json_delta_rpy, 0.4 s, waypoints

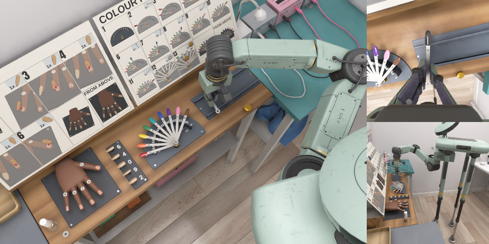R 592 117 77, 1 0 -100, 19 -98 0, 7. Base. Camera 109 338 1048, 40 -10 -91, -24 -97 1

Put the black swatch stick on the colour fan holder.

{"arm": {"position": {"x": -33.0, "y": 47.9, "z": -0.7}, "rotation": {"roll": 0.1, "pitch": 0.2, "yaw": -26.1}, "grip": 0.00}, "base": {"forward": -0.1, "left": -0.2, "turn_left": 0.0}}
